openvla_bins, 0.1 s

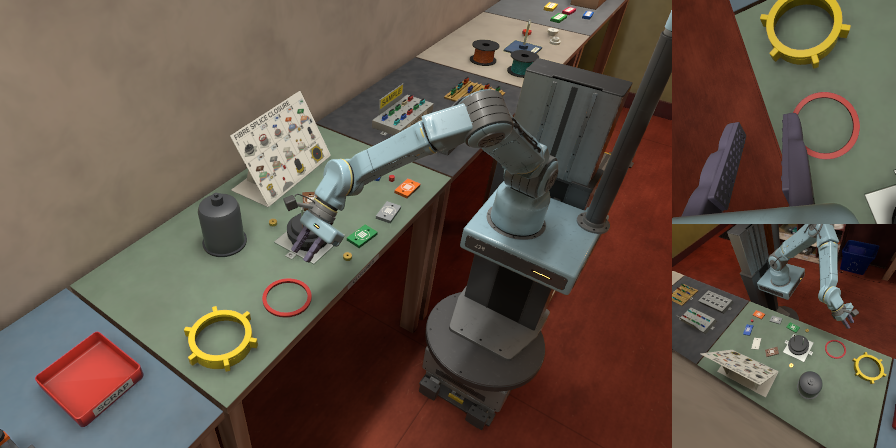R -87 56 1203, -54 84 8, -67 -49 56, 32. Camera 1040, 0 -75 -66

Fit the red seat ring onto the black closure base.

127 142 140 128 123 124 113
